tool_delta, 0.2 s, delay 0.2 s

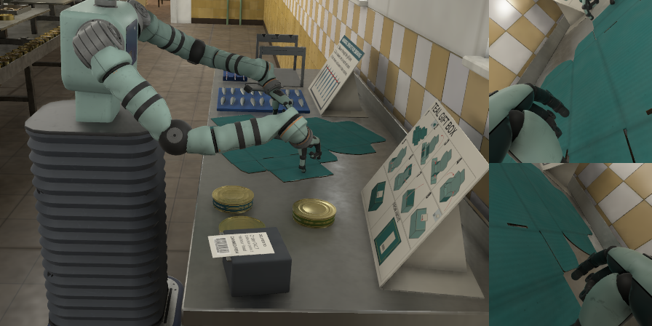R 207 590 1424, 15 97 17, 64 -22 74, 41, tips 12 4 101, 13 79 102, 5 36 62. L 156 589 1790, 15 98 -16, -67 22 71, 47, tips 12 1 101, 12 -79 102, 5 -36 62. Base. Camera 610, 1 39 92, 100 -3 0

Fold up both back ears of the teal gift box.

R515454494500501500509t501491499i500500500m500500500 L492465513501500500499t501498500m500500500 B500500500
